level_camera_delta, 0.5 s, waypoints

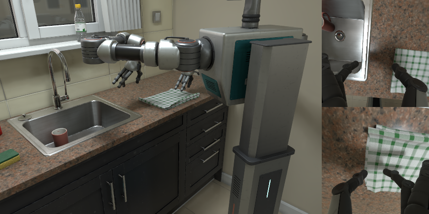R 161 526 1581, -8 100 5, -58 -1 -81, 36, tips 0 -28 145, 23 102 129, 0 26 146, -23 101 131. L -176 426 1364, -21 97 15, 69 3 72, 79, tips 0 49 145, 23 -103 129, 0 -48 147, -23 -102 129. Base. Camera 750, -1 39 92, 100 2 0

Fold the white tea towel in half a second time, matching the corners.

R423502578511568513499t500500500i500500500m500500500r500502498 L500500500500500500501t500500500i500500500m500500500r500500500 B500500500
